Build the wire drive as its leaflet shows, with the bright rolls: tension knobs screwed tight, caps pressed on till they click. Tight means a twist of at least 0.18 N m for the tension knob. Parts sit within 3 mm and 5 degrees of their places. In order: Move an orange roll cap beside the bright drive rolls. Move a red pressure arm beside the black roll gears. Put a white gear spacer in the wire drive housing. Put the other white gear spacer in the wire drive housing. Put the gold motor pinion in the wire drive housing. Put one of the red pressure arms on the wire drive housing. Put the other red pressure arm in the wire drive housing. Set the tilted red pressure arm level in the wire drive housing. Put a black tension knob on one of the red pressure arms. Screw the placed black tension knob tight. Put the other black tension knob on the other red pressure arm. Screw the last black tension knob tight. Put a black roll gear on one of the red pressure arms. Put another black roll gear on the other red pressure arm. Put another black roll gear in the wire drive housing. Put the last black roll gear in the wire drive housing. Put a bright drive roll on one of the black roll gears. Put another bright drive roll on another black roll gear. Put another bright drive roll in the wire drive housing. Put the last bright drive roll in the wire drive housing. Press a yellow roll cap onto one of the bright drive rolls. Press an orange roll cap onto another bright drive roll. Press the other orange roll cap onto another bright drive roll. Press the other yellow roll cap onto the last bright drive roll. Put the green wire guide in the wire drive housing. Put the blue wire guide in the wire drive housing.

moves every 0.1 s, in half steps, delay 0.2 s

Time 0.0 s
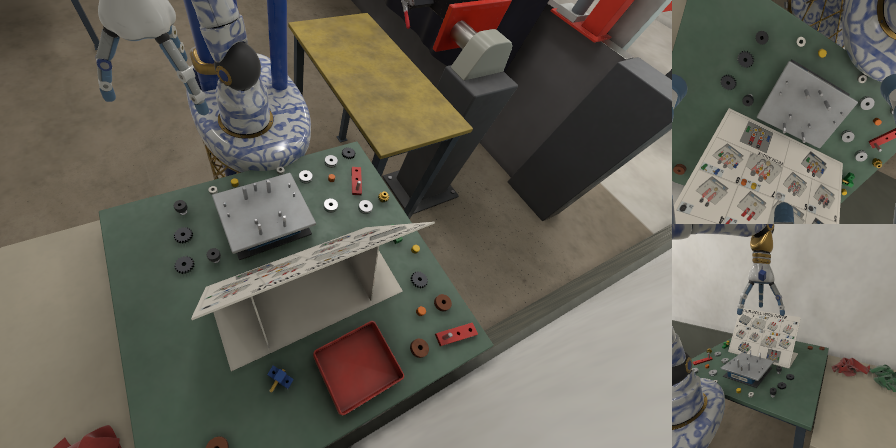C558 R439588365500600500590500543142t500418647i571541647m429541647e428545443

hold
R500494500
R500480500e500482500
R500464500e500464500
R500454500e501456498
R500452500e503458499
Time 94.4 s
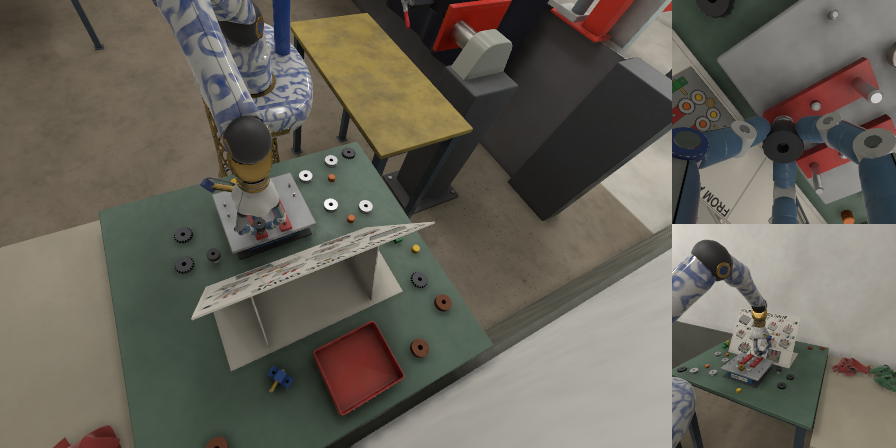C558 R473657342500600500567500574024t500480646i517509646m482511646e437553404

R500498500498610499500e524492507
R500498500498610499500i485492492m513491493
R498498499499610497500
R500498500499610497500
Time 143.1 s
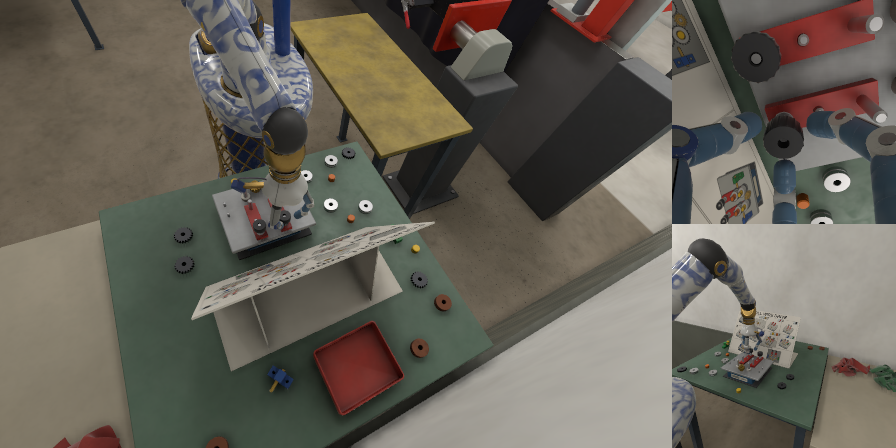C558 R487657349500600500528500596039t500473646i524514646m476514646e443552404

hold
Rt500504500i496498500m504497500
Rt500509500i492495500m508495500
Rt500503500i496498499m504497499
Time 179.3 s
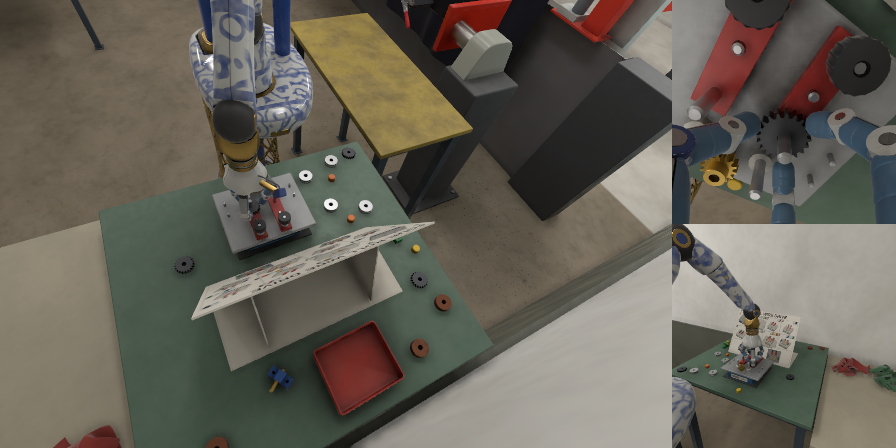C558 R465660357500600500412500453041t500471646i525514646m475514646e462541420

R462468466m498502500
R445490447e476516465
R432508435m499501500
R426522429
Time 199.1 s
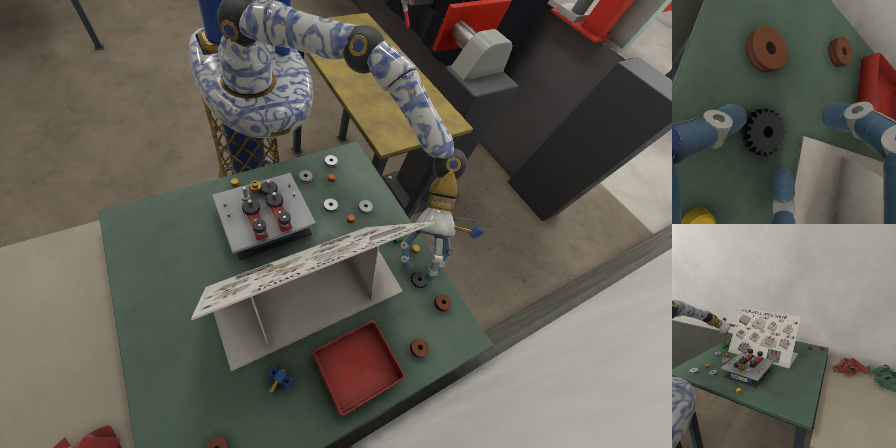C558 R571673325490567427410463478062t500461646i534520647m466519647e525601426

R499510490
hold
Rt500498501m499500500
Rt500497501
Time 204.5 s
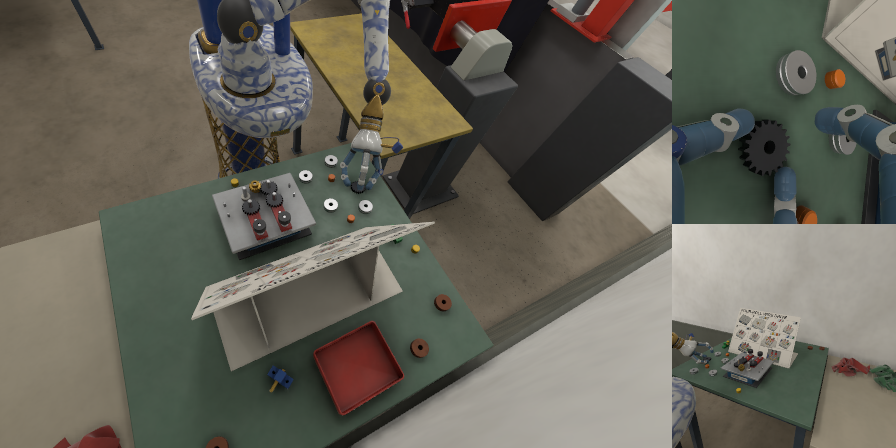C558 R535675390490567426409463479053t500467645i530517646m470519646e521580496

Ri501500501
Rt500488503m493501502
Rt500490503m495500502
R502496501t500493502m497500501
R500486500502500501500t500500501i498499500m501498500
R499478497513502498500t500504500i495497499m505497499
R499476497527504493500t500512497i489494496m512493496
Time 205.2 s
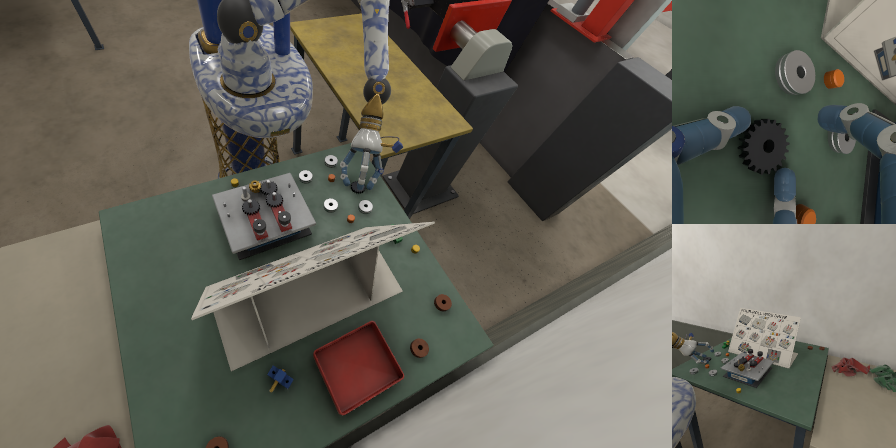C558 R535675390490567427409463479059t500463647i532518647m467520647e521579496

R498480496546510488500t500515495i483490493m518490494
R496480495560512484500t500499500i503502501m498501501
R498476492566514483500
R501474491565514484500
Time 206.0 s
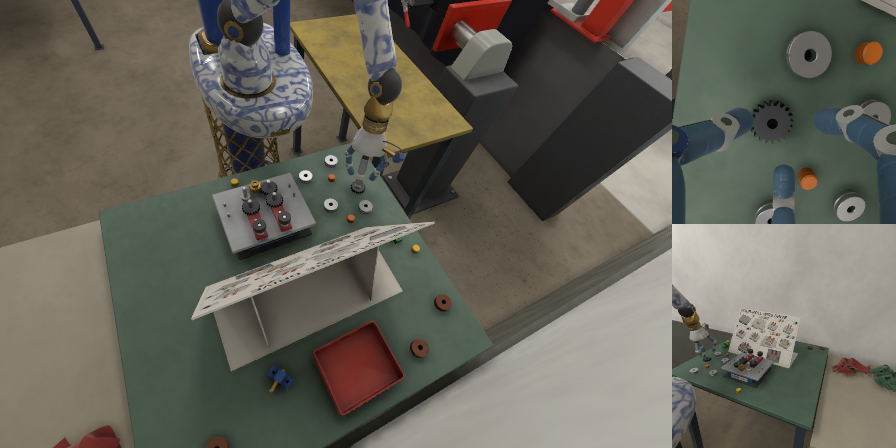C558 R535668390497598482403493479051t500466646i529517647m470517647e501547447

R499496502511502497500
hold
hold
R502514501
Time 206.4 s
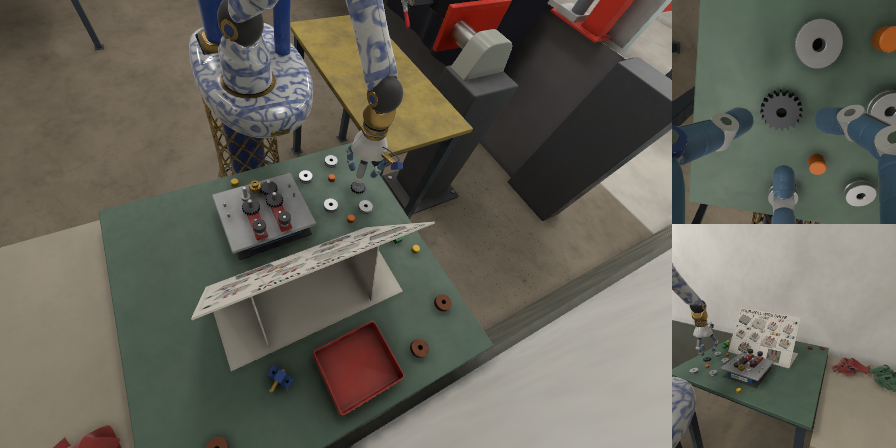C558 R535666391500600499402500482052t500466646i529517647m470517647e498547439

R502526501
R502538501
R501544503
R500540500
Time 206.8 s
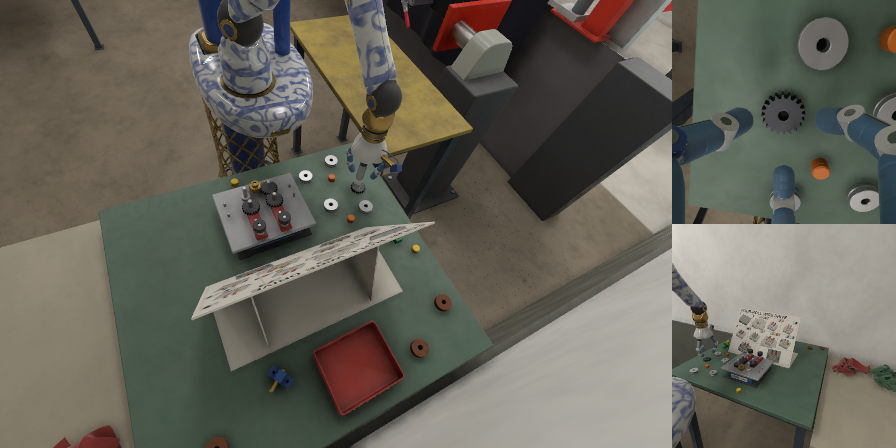C558 R535669391500600500402500482052t500466646i529517647m470517647e499548438

R500532500t500502500i497498500m502499500
R500522500t500507500i496497500m504498500
R500514500t500504500i496497500m504498500
R500506500t500504500i495498500m504498500
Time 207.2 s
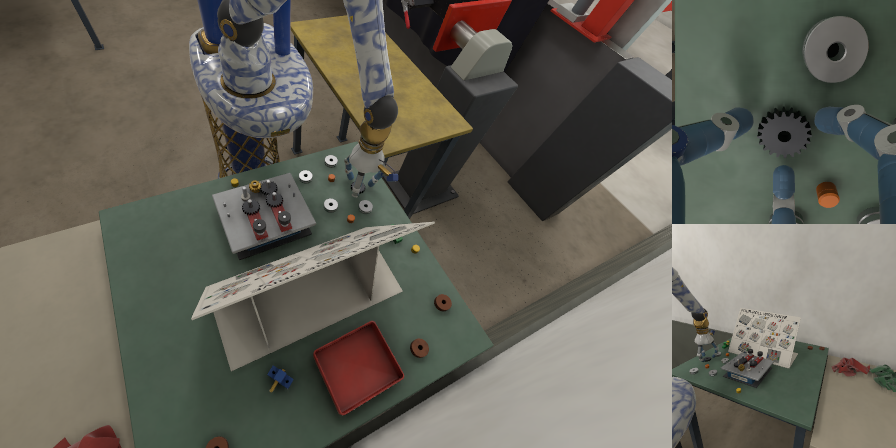C558 R535677391500600500402500482052t500467646i529517647m470517647e503552435

Rt500504500i495498500m504498500
Ri496498500
Rm504498500
Rt500503500i497498500m504498500
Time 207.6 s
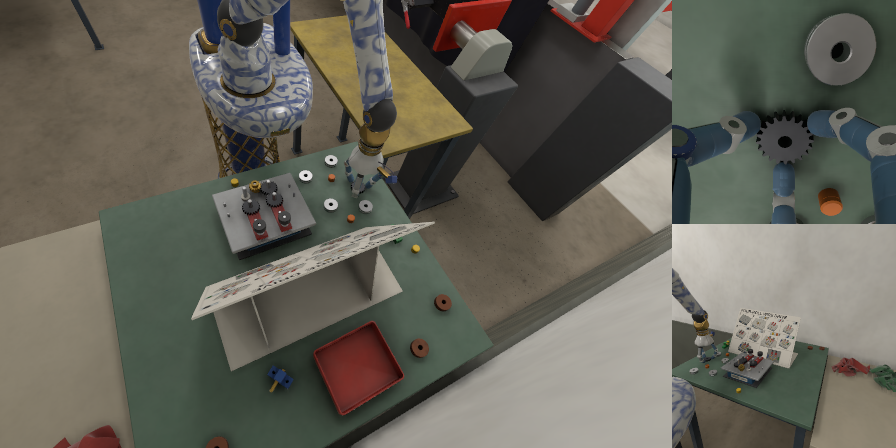C558 R535679391500600500402500482039t500474646i523514647m474515646e503553435

Rt500499500
Rt500501500i499499500m501500500
Rt500505498i494496497m506497498
Rt500510496i488493494m511494495
Rt500512496i485491493m515491494
Rt500511496
hold
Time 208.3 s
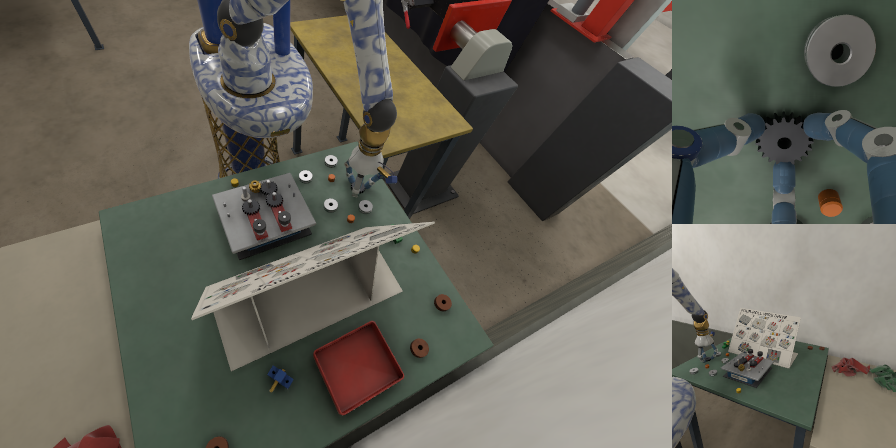C558 R535679391500600500402500482034t500476646i521512646m477513645e503553435

R500500500
R500492500
R496478500
R482460494
R465446489500502500500
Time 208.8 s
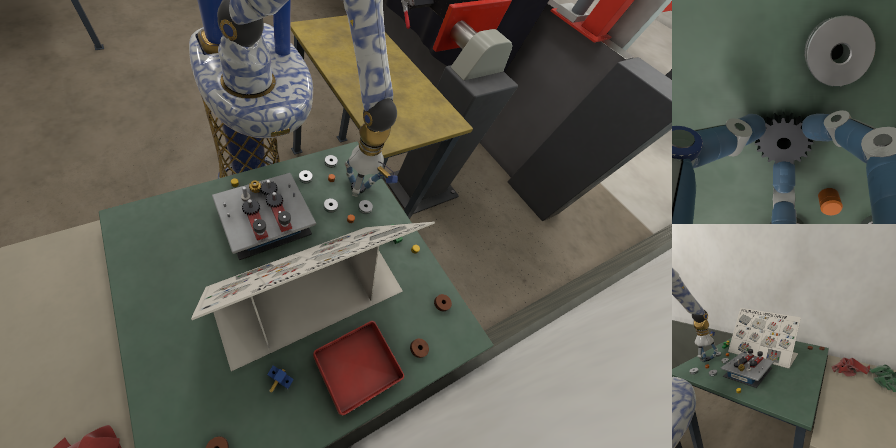C558 R535677391500600500402500482033t500476646i521512646m477513646e502552435

R442442480502506501500
R423446474502510501500
R411452469500512500500
R407458469500512500500
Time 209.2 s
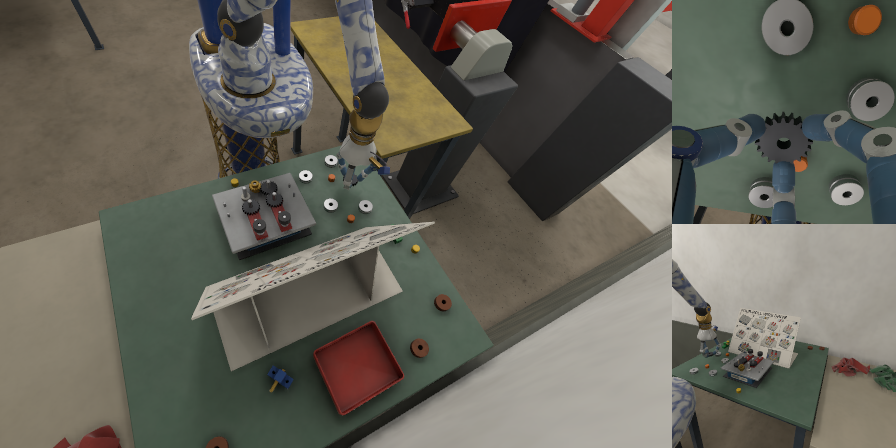C558 R526666388500600500401500485033t500476646i521512646m477513646e495546437

R404462470502512501500
R404464467501512503500
R404468467501512503500
R404472467502512501500
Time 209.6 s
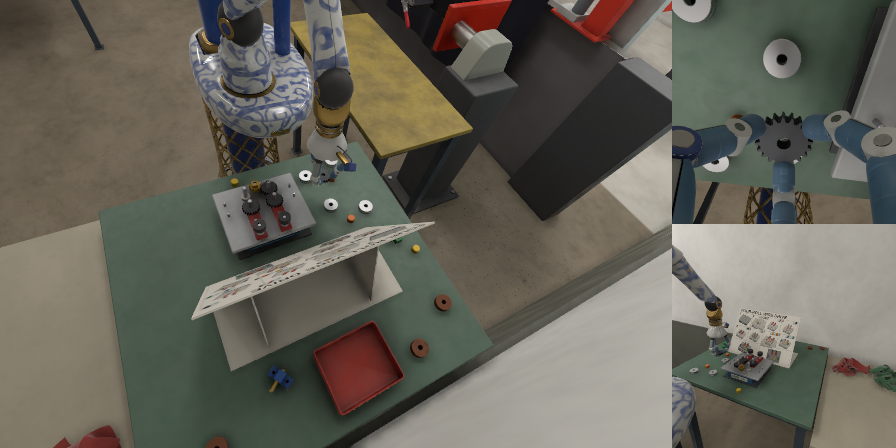C558 R506657381501600500400501494033t500476646i520512646m477513646e483539437

R402476466500512500500
R402478466499512502500
R401482468501510503500
R405488468501510503500i487493495
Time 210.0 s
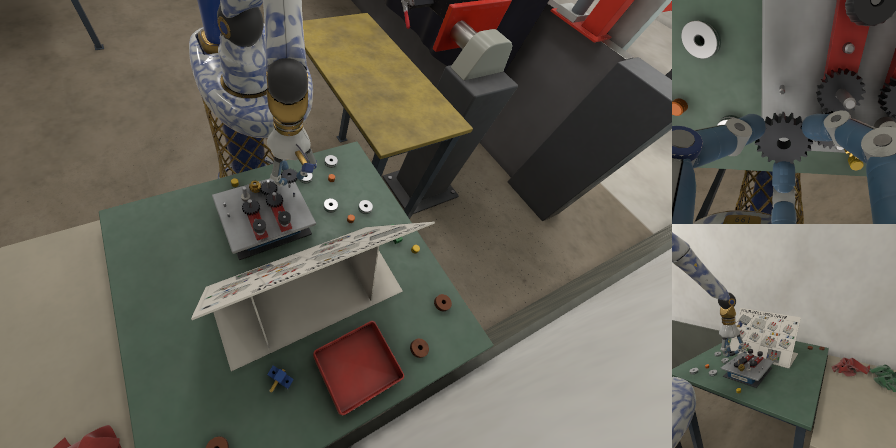C558 R484651374501600500400501503033t500476646i520512646m477513646e474535436

R418498471499508502500
R434506478499506502500
R457512486
R481516493
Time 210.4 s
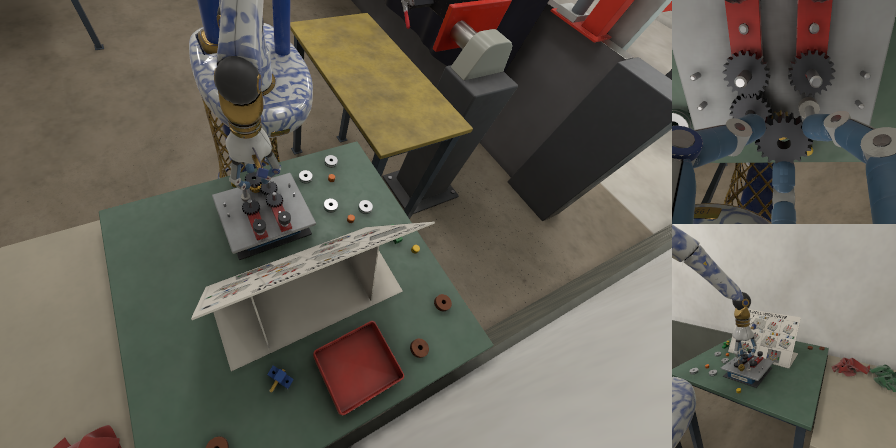C558 R465650367500600500400500510033t500476646i521512646m477513646e468535432

R495510497
R498502499500500500500
hold
hold
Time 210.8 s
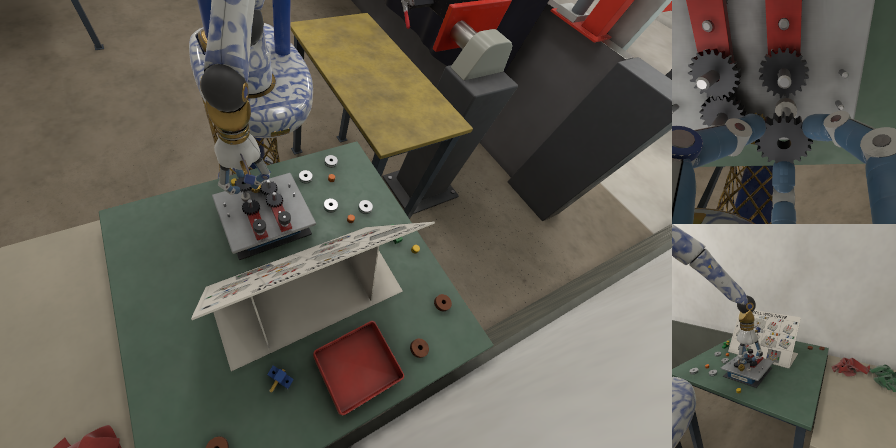C558 R461652366500600500401500511033t500476646i520512646m477513646e468537429

R501502498
R501506498
R498510499
R498514499
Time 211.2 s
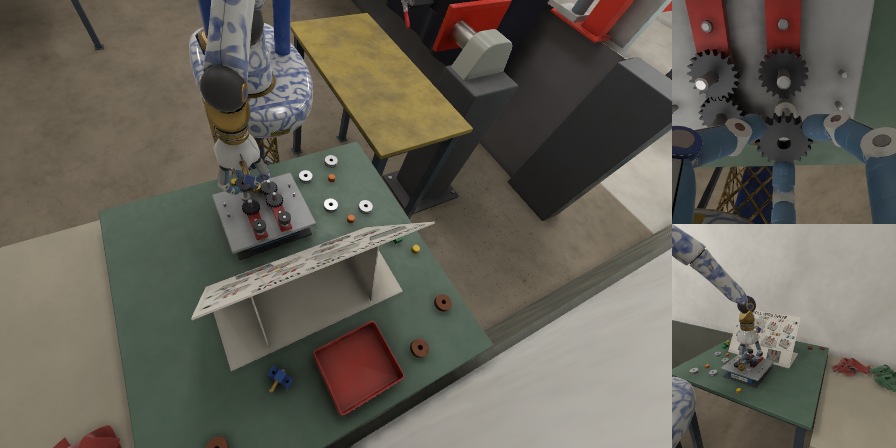C558 R461653366500600500401500511033t500476646i520512646m477513646e468537428

R500518500
R502522501
R502522501
R500522500
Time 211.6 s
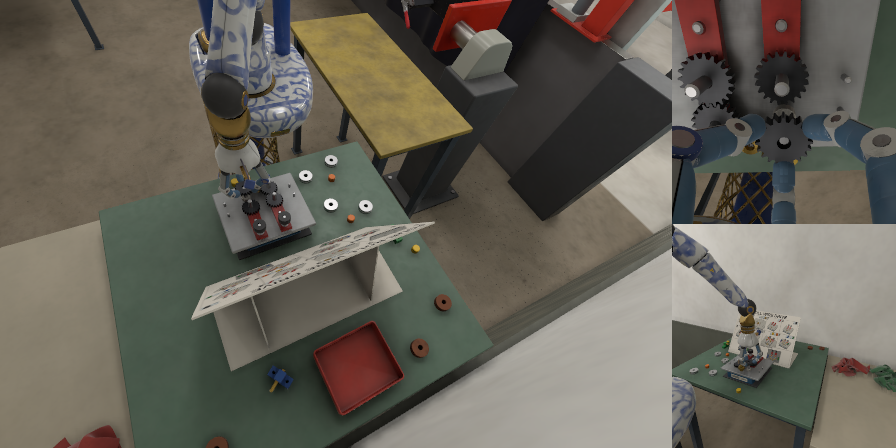C558 R461656366500600500401500511033t500476646i520512646m477513646e468538427

R500520500
R500518500t500508497i490494496m511493495
R500514500t500503499i496498499m504498499
R500508500t500499500i501500500m499500500
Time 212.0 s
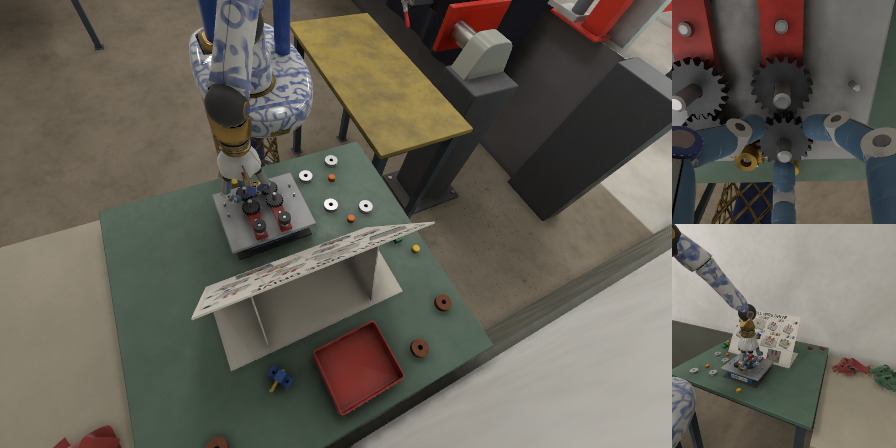C558 R461662366500600501401500511033t500476646i521513646m477513646e470540423

R500502500498498499500t500499500i501501500m499501500
Rt500498500i502501500m499501500
R500500500500500500500t500498500i502501500m498501500
Rt500497500i502501500m498501500
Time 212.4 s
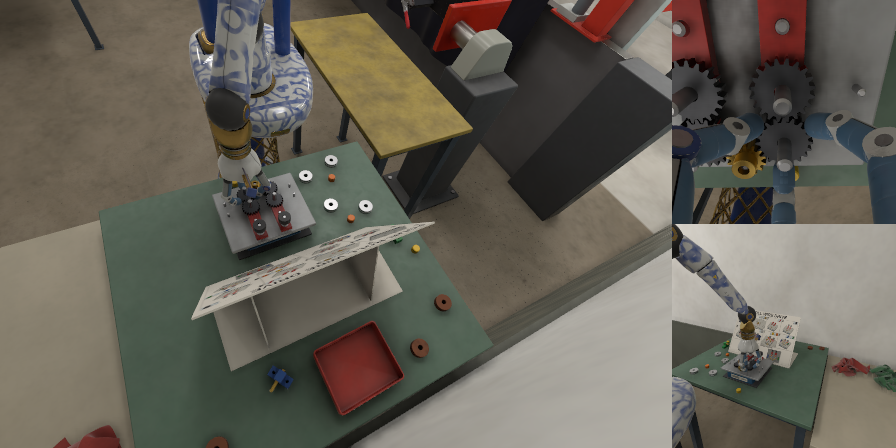C558 R461663366500600500400500510037t500474646i522513647m476514646e470541422

Ri503501500
R500498500t500498500
R500490500t500498500i502501500
R502476501t500497500i503501500m498501500
R506458506500496500500t500495500i504502500m496502500
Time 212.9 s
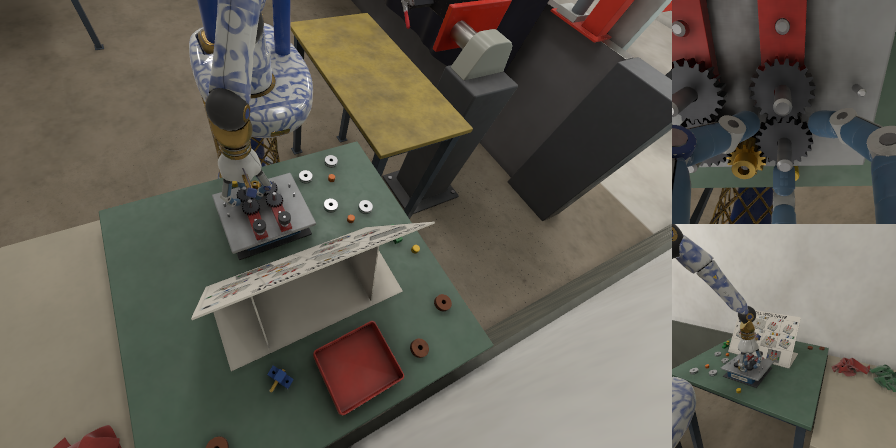C558 R461663366500600500401500510043t500471646i525515647m474515646e470541422

R514446513500492500500
R531450527500484500500
R551464544502476501500i501501500
R566484557502470501500
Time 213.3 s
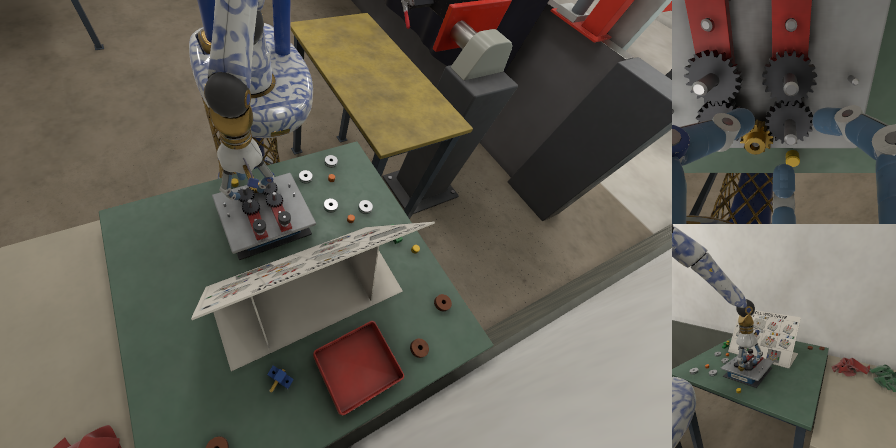C558 R463653368500600500400500506052t500466646i529517647m471517646e467535432

R576502565500468500500
R577516566500468500500
R576526565501466498500
R573536561501466498500
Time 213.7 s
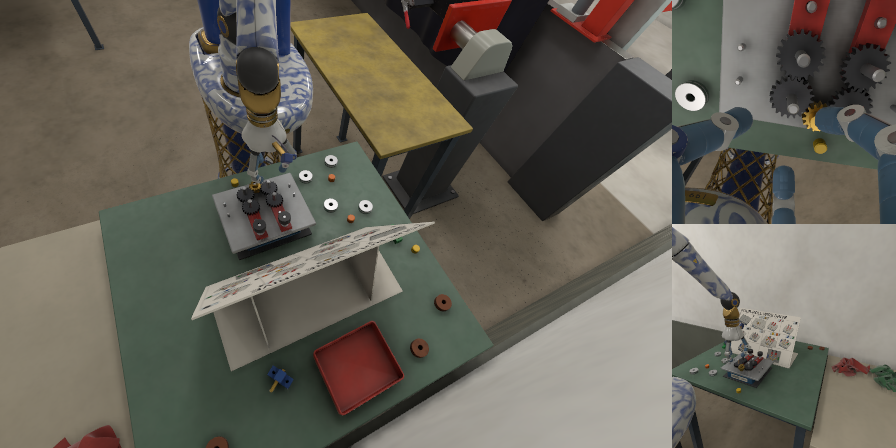C558 R478651380500600499401500484053t500466646i530517647m470517646e467532441

R567542555500468500500
R554544546500474500500
R538544534501482498500
R522534518501490498500
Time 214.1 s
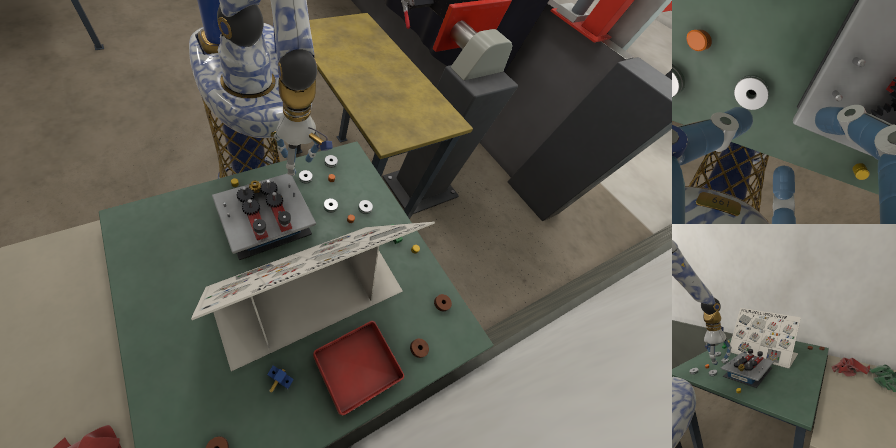C558 R493659393499600499408499460053t500466646i530517647m470517646e473533442

R509524508
hold
hold
R500500500
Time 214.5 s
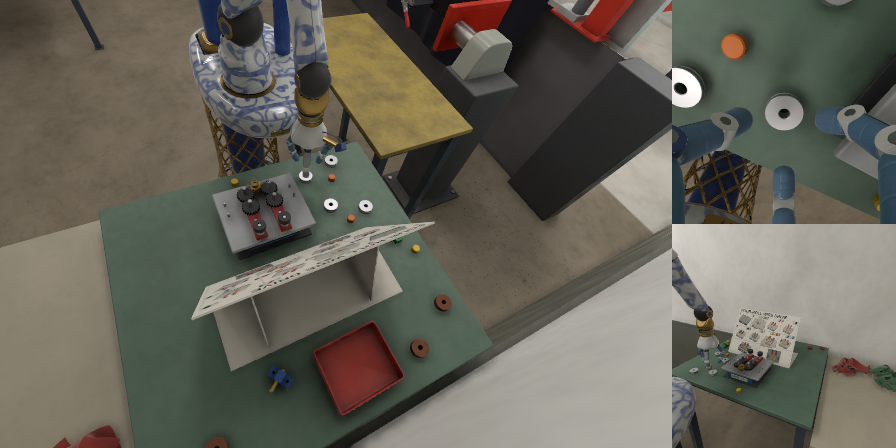C558 R497665396499600500411499454053t500466646i530517647m470517646e477535440

hold
R500502500
R498512499
R498524499
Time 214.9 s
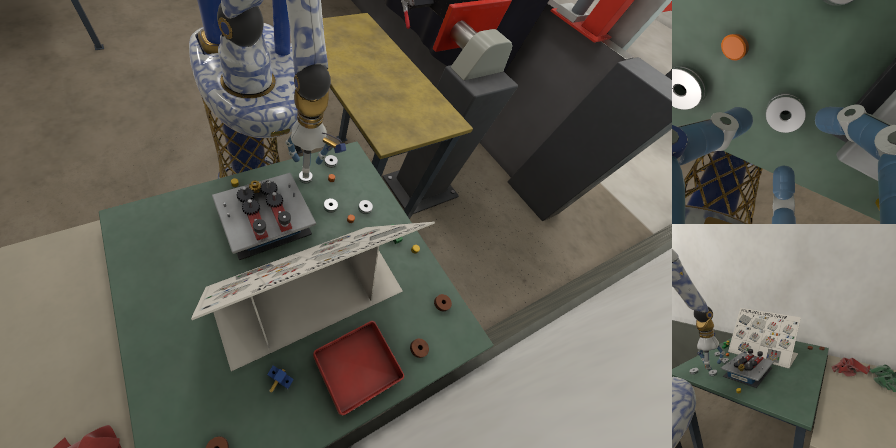C558 R497666397500600500411500455053t500466646i530517647m470517646e477535439

R498536499
R498542499
R498538499
R498530499t500502500i497498500m502499500
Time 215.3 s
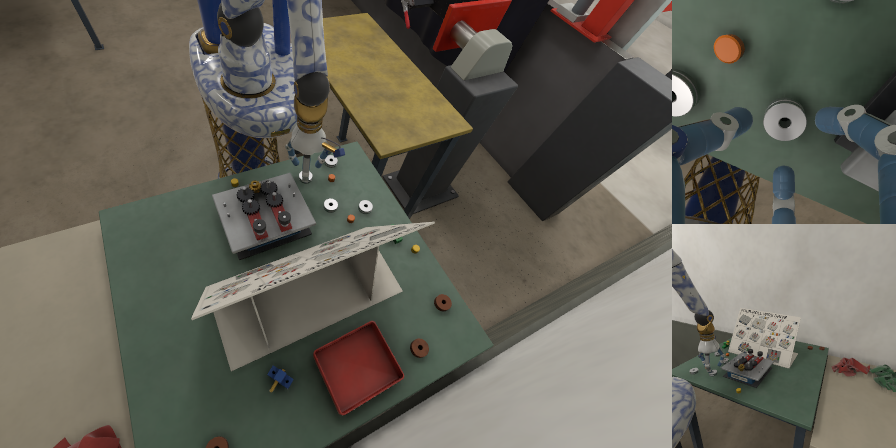C558 R497671396500600500411500455053t500466646i530517647m470517646e480538436

R500520500t500508500i495497500m507496500
R500514500t500507500m508495500
Ri495497500m504498500
Rt500503500i495497500m504498500
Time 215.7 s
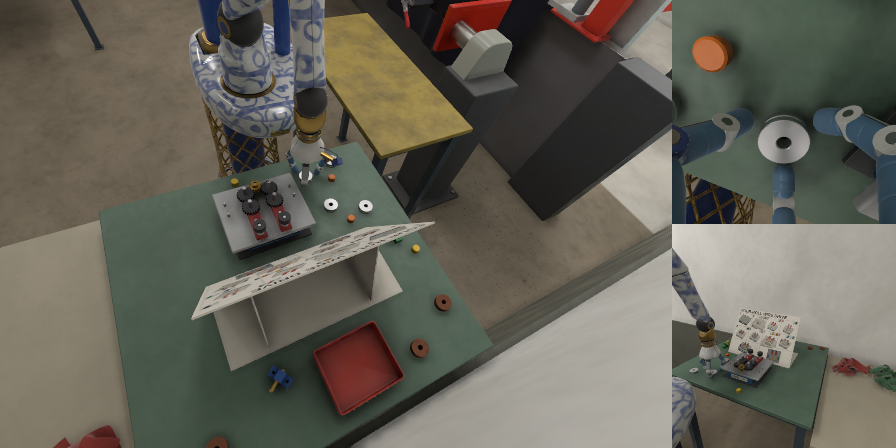C558 R497678396500600500411500455045t500470646i527515647m473515646e483541430

Rt500501500i498499500m502500500
Rt500505499i494497498m507496498
Rt500508497i490494496m511494496
Rt500509496i489494495m512493495
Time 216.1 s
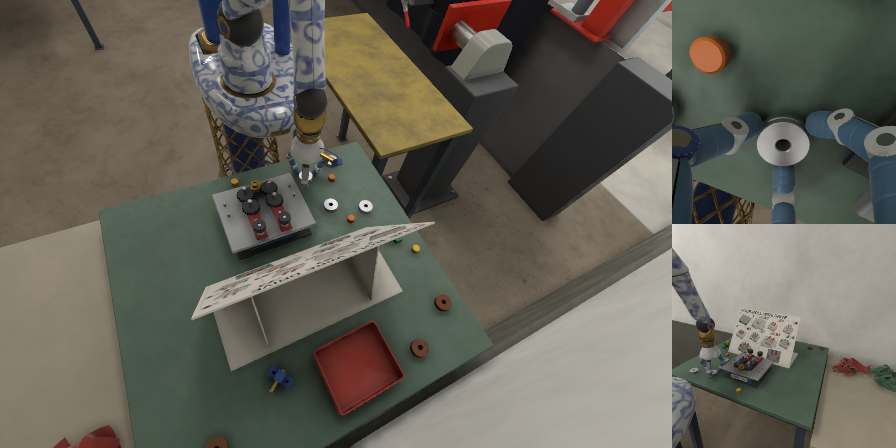C558 R497678396500600500411500455037t500474646i523513646m477514646e483541431

hold
Rt500508497
Ri491495496
R500492500
R500476500
R498450496
R493428489
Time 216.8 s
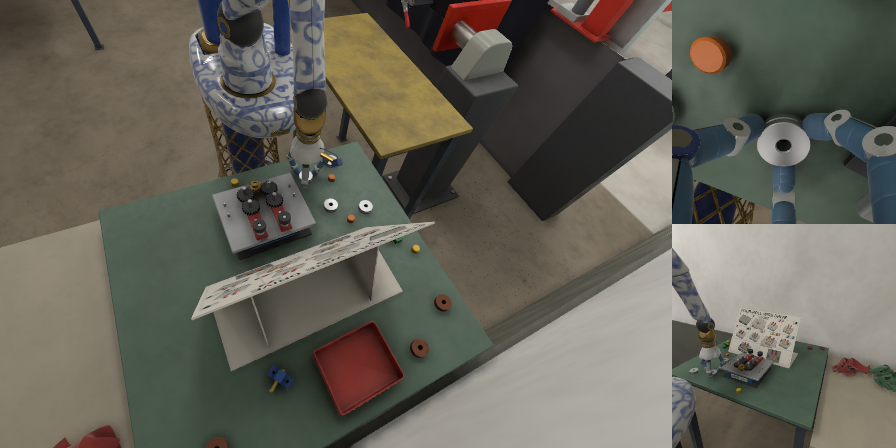C558 R497677396500600500411500455034t500475645i521512646m478513645e482540432

R484416472
R473416454502502501500
R466426436
R457442422
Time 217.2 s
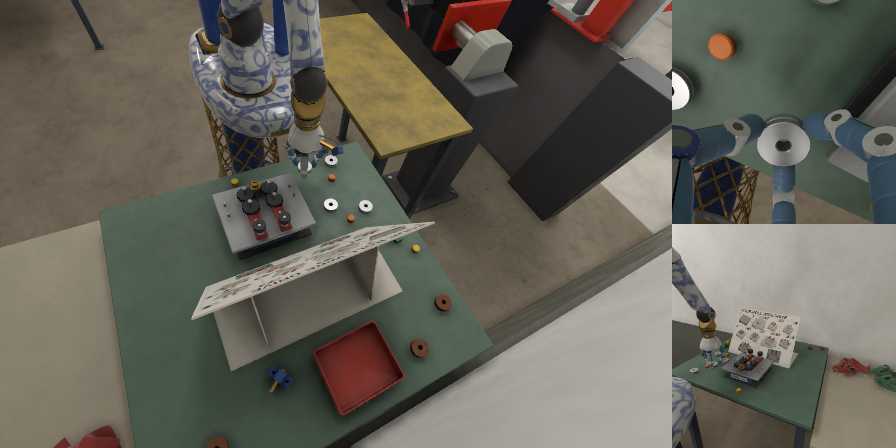C558 R495662392500600500411500455034t500475645i521512646m478513645e473534440

R454460416
R453476415499502502500
R457492422
R466502436
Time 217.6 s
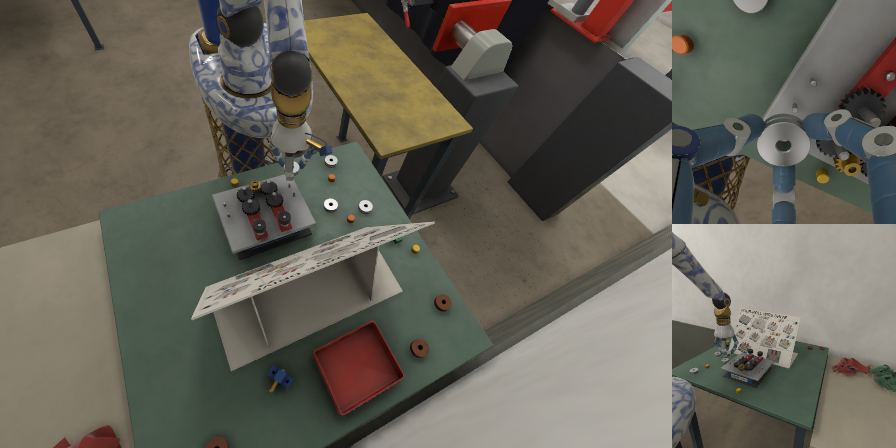C558 R487651378500600501411501455033t500475645i521512646m478513645e470534438

R478510459
R489512480i491496496m510493496
R495508493
hold
